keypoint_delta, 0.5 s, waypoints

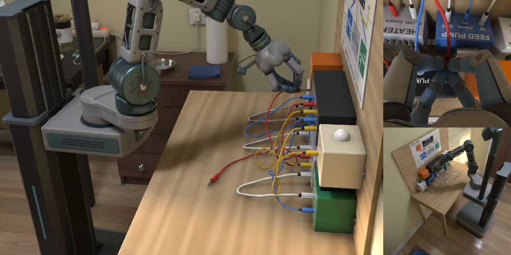R 280 571 1325, 61 79 -3, 60 -43 67, 8, tips 0 -17 153, 14 0 153, 0 10 150, -9 0 151. Base. Camera 1551, -2 47 88, 100 5 0

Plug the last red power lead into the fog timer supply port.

R522498493505496506496502496t500508496i486500491m500491495r509500494 B500500500
